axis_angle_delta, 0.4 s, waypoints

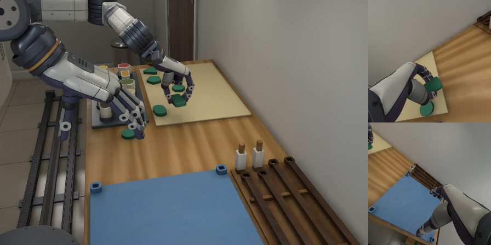R 371 -414 273, 0 0 -100, 100 0 0, 96, tips 15 -12 123, 21 106 124, 4 106 125, -13 107 122, -28 104 102. L 582 14 94, 1 0 -100, -98 -19 -1, 29, tips 15 -25 124, 24 -69 125, 6 -69 125, -10 -41 57, -21 -41 52. Base. Camera 397 -931 582, 18 84 -51, 98 -21 -1

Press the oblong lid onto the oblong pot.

right position: 0.0 0.0 0.0; rotation: -0.92 0.39 -0.01 0.1
left position: -4.0 9.4 -0.1; rotation: -0.05 0.17 -0.98 3.6; gripper: 1.4; thumb: 0.5 -4.0 -1.8; index: -0.2 2.1 -0.7; middle: -0.1 2.1 -0.9; ring: -0.1 -0.1 -0.1; little: 0.0 -0.1 -0.1
base: 0.0 0.0 0.0
